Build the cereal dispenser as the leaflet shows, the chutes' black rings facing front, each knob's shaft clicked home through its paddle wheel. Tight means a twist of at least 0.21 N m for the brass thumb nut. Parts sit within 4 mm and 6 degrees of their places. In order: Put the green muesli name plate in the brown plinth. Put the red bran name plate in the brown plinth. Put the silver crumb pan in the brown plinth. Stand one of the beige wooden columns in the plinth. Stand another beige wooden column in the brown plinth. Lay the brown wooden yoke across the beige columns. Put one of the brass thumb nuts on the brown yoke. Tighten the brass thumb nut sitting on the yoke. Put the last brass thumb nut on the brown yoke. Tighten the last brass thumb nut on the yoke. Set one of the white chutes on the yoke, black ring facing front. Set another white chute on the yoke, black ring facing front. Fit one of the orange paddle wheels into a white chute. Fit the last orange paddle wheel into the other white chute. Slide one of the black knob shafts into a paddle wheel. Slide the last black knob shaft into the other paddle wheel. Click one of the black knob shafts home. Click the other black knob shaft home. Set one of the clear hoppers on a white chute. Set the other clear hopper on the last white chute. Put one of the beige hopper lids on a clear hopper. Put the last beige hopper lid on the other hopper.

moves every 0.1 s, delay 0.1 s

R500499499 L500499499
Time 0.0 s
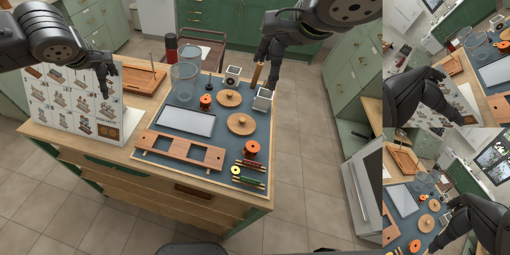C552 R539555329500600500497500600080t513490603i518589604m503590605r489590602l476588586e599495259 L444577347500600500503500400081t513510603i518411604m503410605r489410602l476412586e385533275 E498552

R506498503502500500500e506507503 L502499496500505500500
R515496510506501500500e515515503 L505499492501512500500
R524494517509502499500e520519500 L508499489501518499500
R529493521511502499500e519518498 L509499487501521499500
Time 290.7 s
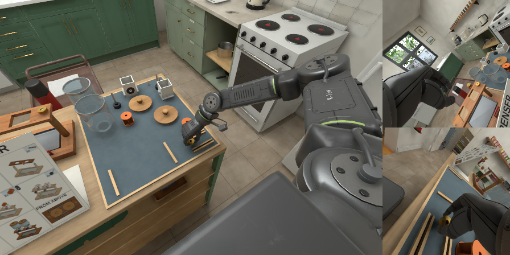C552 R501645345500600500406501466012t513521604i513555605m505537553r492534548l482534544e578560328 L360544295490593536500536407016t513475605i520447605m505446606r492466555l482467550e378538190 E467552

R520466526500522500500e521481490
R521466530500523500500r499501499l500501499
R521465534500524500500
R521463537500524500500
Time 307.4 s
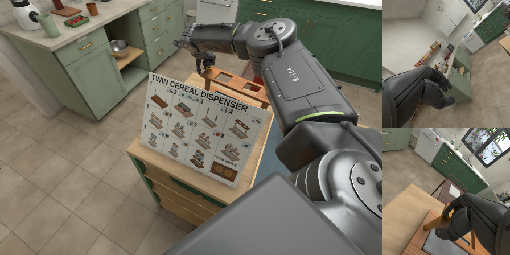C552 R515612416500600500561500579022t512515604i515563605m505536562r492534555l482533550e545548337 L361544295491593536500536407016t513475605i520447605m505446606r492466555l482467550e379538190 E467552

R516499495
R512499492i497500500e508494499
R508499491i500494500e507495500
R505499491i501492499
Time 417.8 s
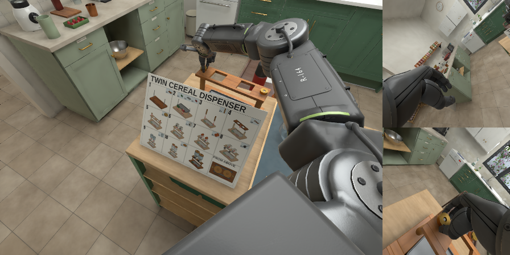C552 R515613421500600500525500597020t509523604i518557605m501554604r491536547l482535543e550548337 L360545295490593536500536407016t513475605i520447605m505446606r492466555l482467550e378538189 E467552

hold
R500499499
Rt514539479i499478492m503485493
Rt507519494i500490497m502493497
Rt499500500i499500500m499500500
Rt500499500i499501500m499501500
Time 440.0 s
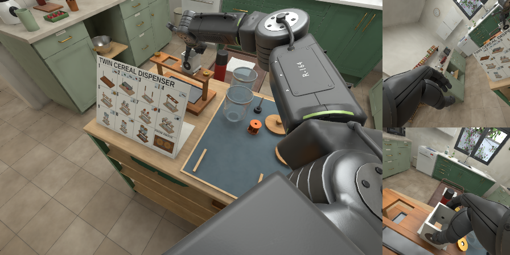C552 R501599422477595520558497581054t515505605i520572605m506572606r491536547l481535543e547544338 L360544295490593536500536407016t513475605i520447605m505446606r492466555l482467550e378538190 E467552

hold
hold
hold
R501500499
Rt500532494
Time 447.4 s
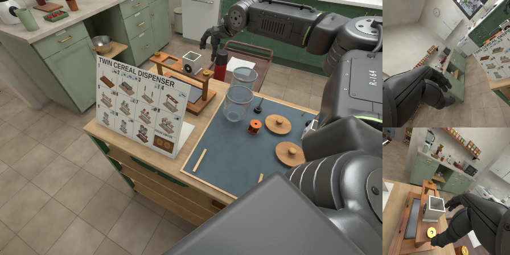C552 R516588408482598502458490590068t513499605i520580605m505580605r491534555l482533550e580542327 L360544295490593536500536407016t513475605i520447605m505446606r492466555l482467550e378538190 E467552

R500499499
hold
B500500497
B498498488
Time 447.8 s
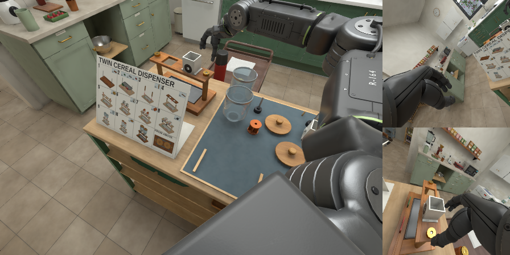C552 R516588408482598502458490590068t513499605i520580605m505580605r491534555l482533550e580542327 L360544295490593536500536407016t513475605i520447605m505446606r492466555l482467550e378538190 E467552

B496496474
B494494460
B492493449
B491492440
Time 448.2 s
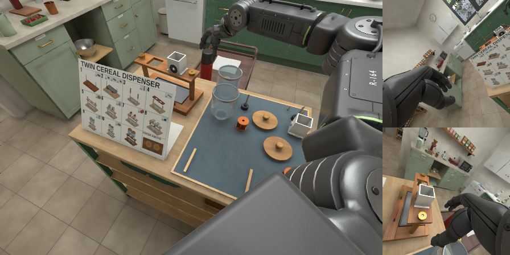C552 R517588408482598502458491590068t513499605i520580605m505580605r491534555l482533550e581542327 L361544295491593536500536407016t513475605i520447605m505446606r492466555l482467550e378538189 E468552

B490491433
B489490429
B489490428
B490490431
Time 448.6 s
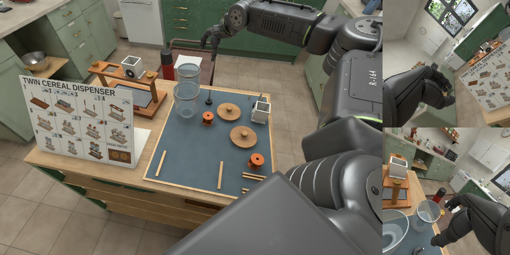C552 R516588408482598502458490590068t513499605i520580605m505580605r491534555l482533550e580542326 L360544295490593536500536407016t513475605i520447605m505446606r492466555l482467550e378538189 E467552

B491491436
B491492445
B493494455
B495496468
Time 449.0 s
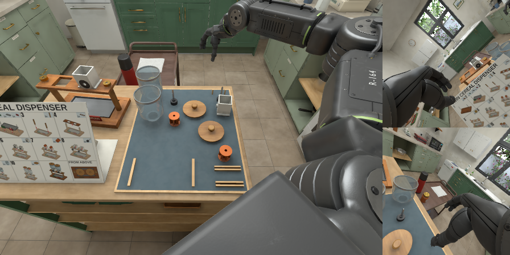C552 R516588408481598502458490590068t513499605i520580605m505580605r491534555l482533550e579542326 L360544295490593536500536407016t513475605i520447605m505446606r492466555l482467550e377538189 E467552

B498498482
hold
hold
hold
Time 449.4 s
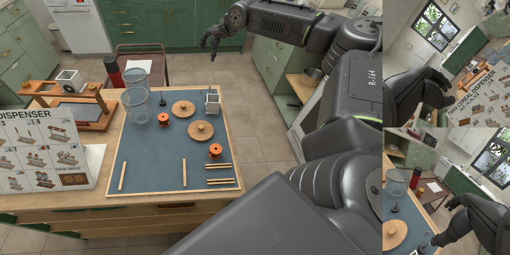C552 R516588408482598502458490590068t513499605i520580605m505580605r491534555l482533550e580542327 L360544296490593536500536407016t513475605i520447605m505446606r492466555l482467550e378538190 E467552

hold
hold
R502499498
hold
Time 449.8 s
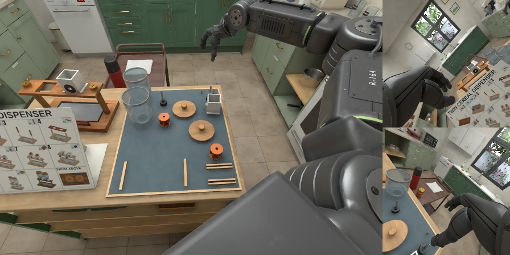C552 R516588408482598502458490590068t513499605i520580605m505580605r491534555l482533550e580542327 L360544295490593536500536407016t513475605i520447605m505446606r492466555l482467550e378538190 E467552

hold
R500499499501493499500t500497500i500502500m500502500
R500500499501485498500t500494500i500506500m500506500
R502503497502480497500i500505500m500505500
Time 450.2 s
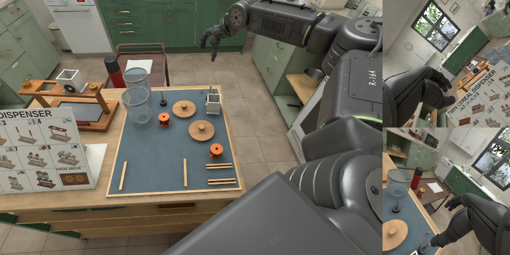C552 R516588408483598501452491587075t513496605i520583605m505583605r491534555l482533550e580543327 L360544295490593536500536407016t513475605i520447605m505446606r492466555l482467550e378538190 E467552

R503509496502477496500
R506520492502477496500
R508531488502476496500
R512542484502476496500
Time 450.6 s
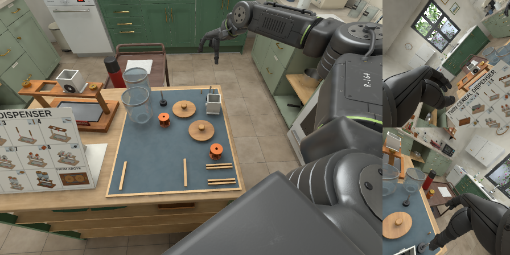C552 R518593406487599499432492573079t513493604i520586605m505585605r491534555l482533550e579546328 L360544295490593536500536407016t513475605i520447605m505446606r492466555l482467550e378538190 E467552

R514548482502476496500
R516553480502476497500
R516554480502476496500e501519498
R514552480502476496500e496518502
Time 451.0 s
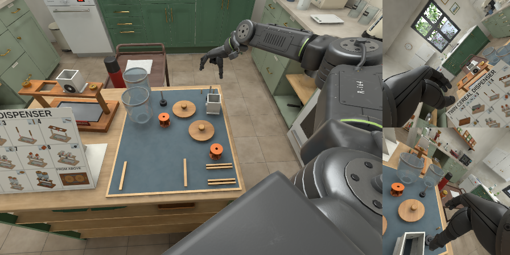C552 R522610401492600498415494552080t513493604i520586605m505585605r491534555l482533550e581553327 L360544295490593536500536407016t513475605i520447605m505446606r492466555l482467550e378538190 E467552

R512546483502477496500
R509535486502476496500
R507524490502476496500
R504513493502476496500
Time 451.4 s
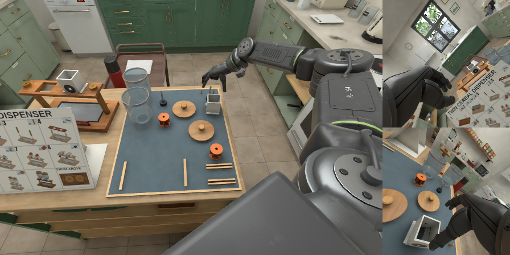C552 R526623396497600499404497528080t513493604i520586605m505585605r491534555l482533550e579558328 L360544295490593536500536407016t513475605i520447605m505446606r492466555l482467550e378538190 E467552

R502506496502477497500
R501502497501484498500
hold
hold
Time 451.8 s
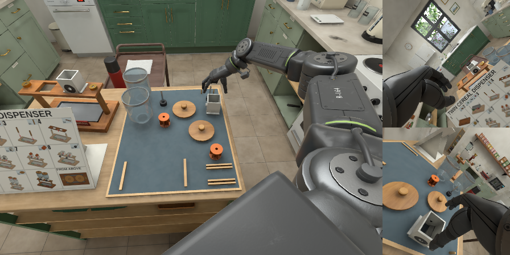C552 R526624395499600500400499508080t513493604i520586605m505585605r491534555l482533550e575560329 L360544295490593536500536407016t513475605i520447605m505446606r492466555l482467550e378538189 E467552

hold
hold
hold
R501512500500500499500
R501524501
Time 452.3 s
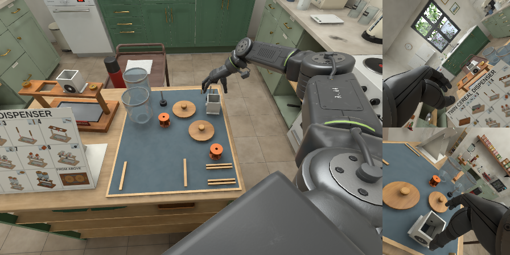C552 R526625395500600500400500507080t513493604i520586605m505585605r491534555l482533550e574560330 L360544295490593536500536407016t513475605i520447605m505446606r492466555l482467550e378538190 E467552

R502532501
R501531500
R501526499
R501520498
